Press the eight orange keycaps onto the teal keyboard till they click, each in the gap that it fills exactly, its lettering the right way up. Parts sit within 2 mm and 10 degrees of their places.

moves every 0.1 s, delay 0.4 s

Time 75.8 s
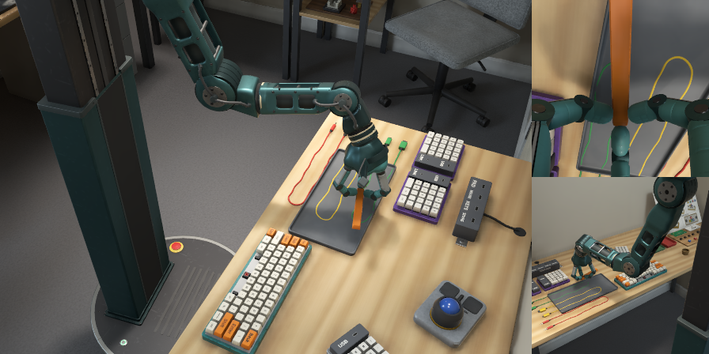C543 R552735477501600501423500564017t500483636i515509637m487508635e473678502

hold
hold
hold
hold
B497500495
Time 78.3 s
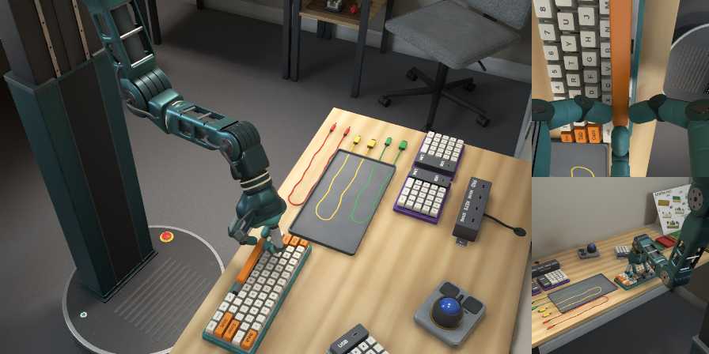C543 R499735445501600500441500581017t500483636i515509637m487508635e438679501

R493499494500502500500
R494501493500502500500
R496504494500502501500
hold
R499501499
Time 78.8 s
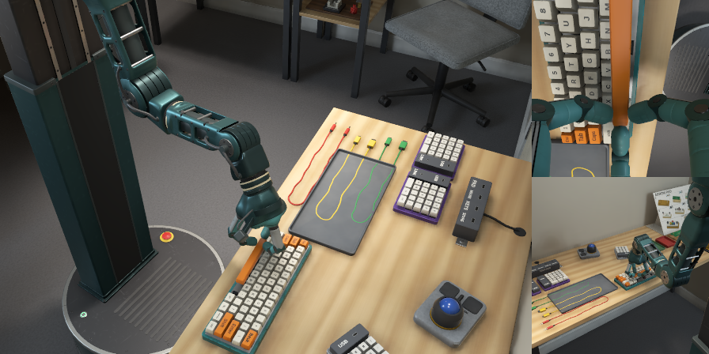C543 R498735444501600500442500581017t500483636i515509637m487508635e438679501

hold
hold
R500505500
R500509500499500499500
R500510500
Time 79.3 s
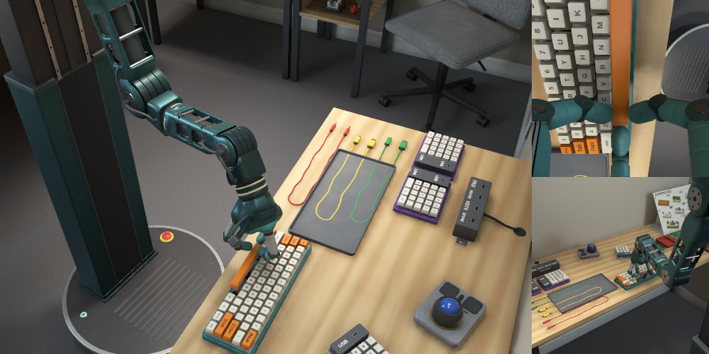C543 R497737442500600500444500583017t500483636i515509637m487508635e438679500

R500508500i497497498m500499500
R500505500
R500504500i498498499m500499500
R500503500t500501500i499499500
R500502500t500499500i501500500m499500500
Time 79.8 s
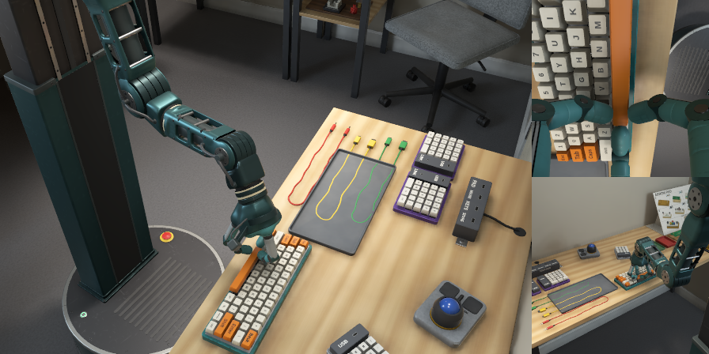C543 R497740442501600499444501583017t500483636i515509637m487508635e437679501

Rt500498500i501501500m499501500
Rt500497500i502501500m498501500
Rt500496500i504502500m495503501
hold
hold
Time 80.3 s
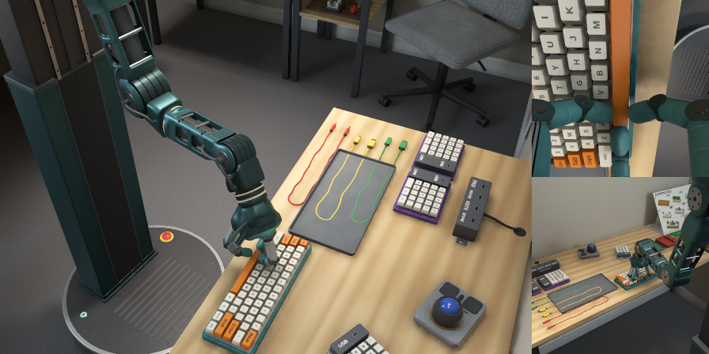C543 R497742442501600499444501583018t500482636i515509637m486508635e437679501

R500495500501500500500t500499500
R500490501m499501500
R504486507498504500500
R507486516494508499500
R510488525487512496500
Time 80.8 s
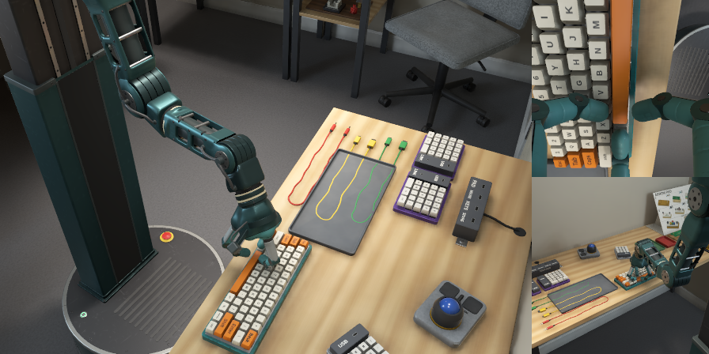C543 R497741442500600500444500583027t500478636i519511637m482511636e437679501

R512490529480514493500
R512493528480513491500
R511496524484511491500
R509499518490509494500
R508500512495507496500
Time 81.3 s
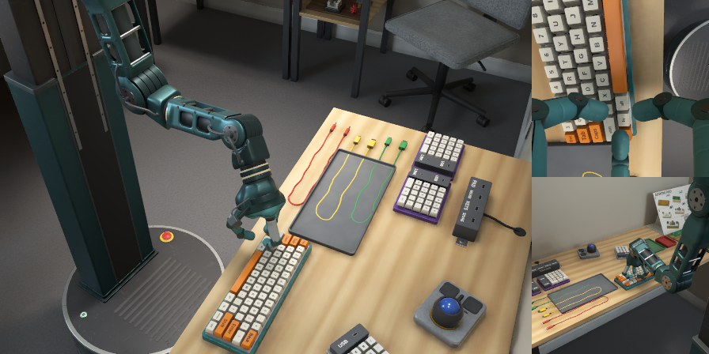C543 R501734450505598482458518589028t500478637i519511637m481511636e433681509

R505501506
hold
hold
hold
R500499500m500500501
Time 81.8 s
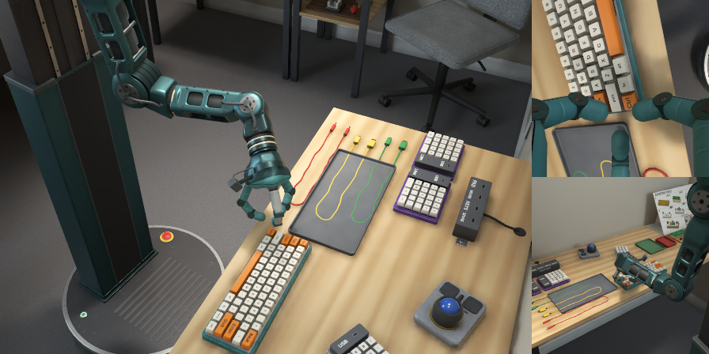C543 R505733459510593464474537589028t500478637i519511637m481511636e431681513

Rt500509504i497498503m502499505
Rt500525508i499500515m503498516
Rt500542505i496498522m502499522
Rt500547496i499499520m499500520
Rt500535490i496498511m504498509
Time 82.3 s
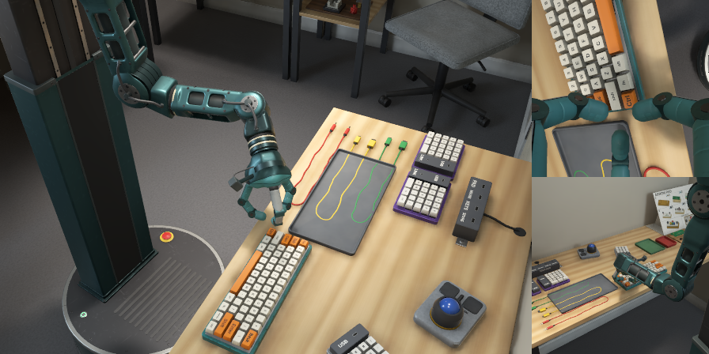C543 R505733459510593465474537589027t500479637i519511637m481511638e431681513

Rt500521488m505497502
Rt500504497i496498499m505497500
Rt500494505i494496495m504498497
Rt500484511i495497484m505497485
Rt500474514i499500466m503498466
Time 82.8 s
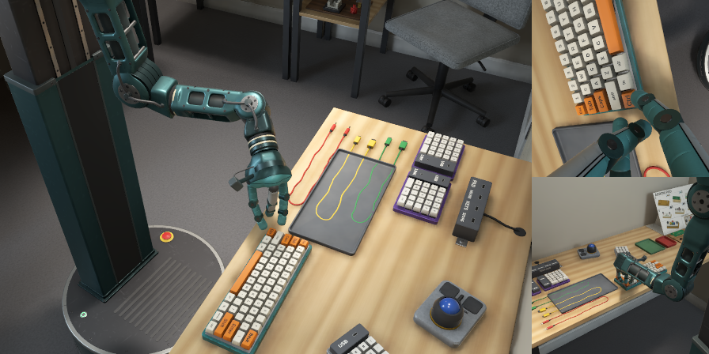C543 R505733459510593465474537589033t500533637i518510662m482510661e431681513

Rt500476511i503502458m495503457
Rt500484506i508504467m491505466
Rt500484509i504503479
Rt500490504i504502494m497502495
Rt500493502i502501497m499501497
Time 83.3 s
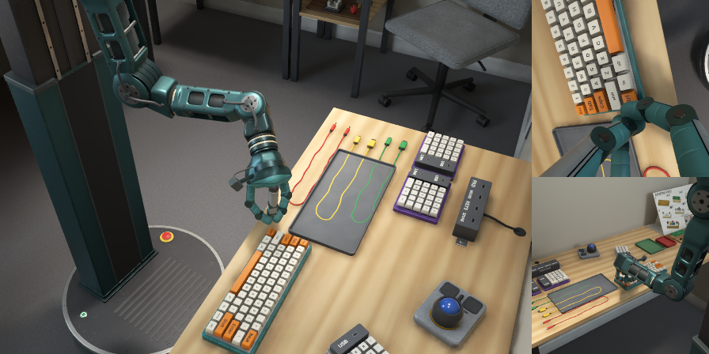C543 R505733459510593465474537589018t500522642i513507635m487507635e431681513

R500501500
R498506500m500500498
R496511499499500499500
R497513499
R498512500
